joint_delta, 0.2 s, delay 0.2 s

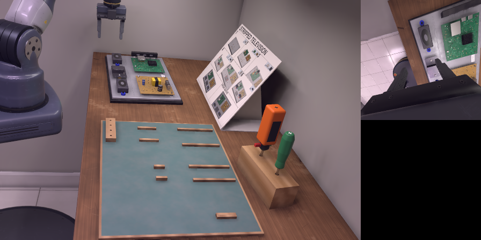R joints -39 46 67 0 67 149, 478 343 154, 0 0 -100, 94 -33 0, 75. Torso joints 523. Base. Camera -112 -1053 635, 51 71 -48, 85 -51 14

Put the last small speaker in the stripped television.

done
